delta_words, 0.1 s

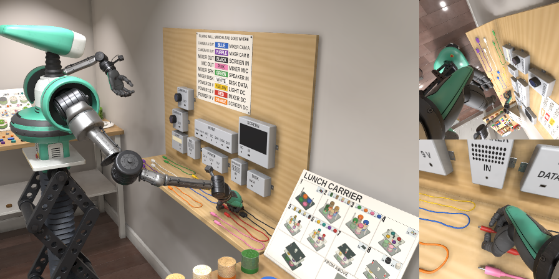R 68 735 1557, -25 85 46, 87 0 49, 9, tips 18 30 106, 18 64 108, 6 43 74, -10 40 66, -21 39 60. L -379 329 2045, 77 21 -60, 5 -96 -27, 20, tips 15 -29 124, 21 -64 125, 4 -65 125, -12 -65 122, -28 -67 109. Base. Camera 737, 0 28 96, 100 -1 0

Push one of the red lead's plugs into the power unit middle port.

R right 3 down 9 away 1 tipaway 0 close 1t500500500i500500500m500500500r500499500l500500500 L near 1 open 1t500500500i500500500m500500500r500500500l500500500 B500500500
